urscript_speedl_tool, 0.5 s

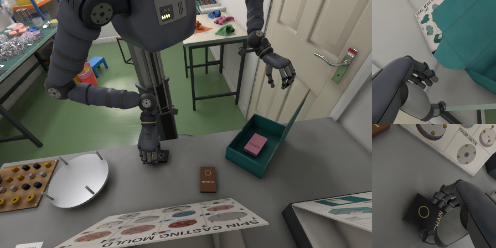R -175 617 430, 0 100 0, -8 0 -100, 51, tips 16 12 124, 21 78 125, 4 79 125, -13 79 121, -28 90 109. L 350 460 644, 21 91 -37, -45 42 78, 39, tips 15 -20 124, 21 -74 126, 5 -74 125, -12 -74 121, -27 -77 110. Base. Camera 634, -6 71 70, 100 9 0

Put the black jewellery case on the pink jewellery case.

speedl(in_tool([0.003, 0.000, -0.111, 0.00, 0.00, 0.00]), a=5) # right
rq_move(159) # right
set_thumb([0.000, 0.000, 0.000]) # right
set_index([0.000, 0.000, 0.000]) # right
set_middle([0.000, 0.000, 0.000]) # right
set_ring([0.000, 0.000, 0.000]) # right
set_little([0.000, 0.000, 0.000]) # right
speedl(in_tool([0.000, 0.000, 0.000, 0.00, 0.00, 0.00]), a=5) # left
rq_move(151) # left
set_thumb([0.000, 0.000, 0.000]) # left
set_index([0.000, 0.000, 0.000]) # left
set_middle([0.000, 0.000, 0.000]) # left
set_ring([0.000, 0.000, 0.000]) # left
set_little([0.000, 0.000, 0.000]) # left
set_base([0.000, 0.000, 0.000])
